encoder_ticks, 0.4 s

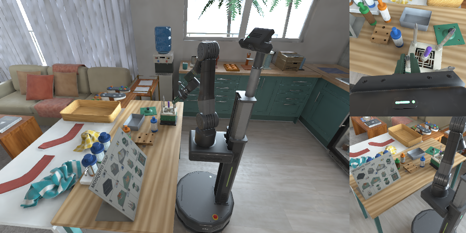R joints 67 18 107 56 62 66, 308 -272 224, 71 19 -68, 26 -97 0, 11. Torso joints 514. Base. Camera 203 939 876, 7 -84 -55, -100 -8 0
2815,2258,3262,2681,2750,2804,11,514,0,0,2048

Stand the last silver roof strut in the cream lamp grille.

2816,2271,3267,2689,2741,2788,8,514,0,0,2048
